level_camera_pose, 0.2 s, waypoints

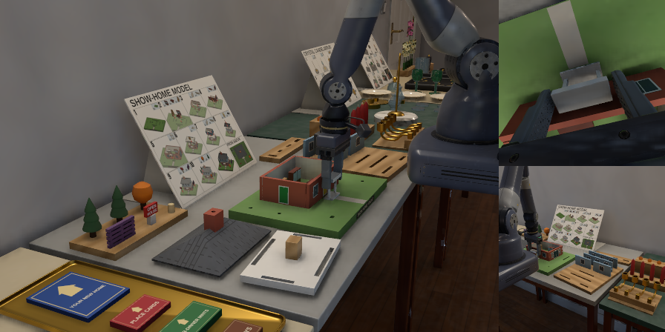R 196 441 1271, -1 100 0, -48 0 -88, 67. Base. Camera 509, 0 30 95, 100 1 0
R549610568499600500452500412067 B500500500

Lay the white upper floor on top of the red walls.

hold
